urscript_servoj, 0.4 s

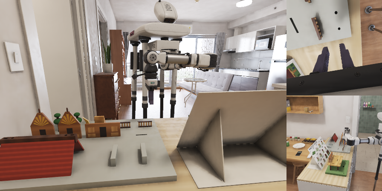R joints -15 92 86 110 -93 -93 9, 596 -302 141, 0 0 -100, -97 26 0, 26. Torso joints 681. Base. Camera 1264 -589 344, -91 33 -23, 34 94 -1
servoj([-0.2580, 1.5991, 1.5040, 1.9228, -1.6248, -1.6260, 0.1631])
rq_move(196)
set_torso([0.681])
set_base([0.000, 0.000, 0.0000])

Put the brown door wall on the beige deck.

set_base([0.019, -0.071, 0.0017])
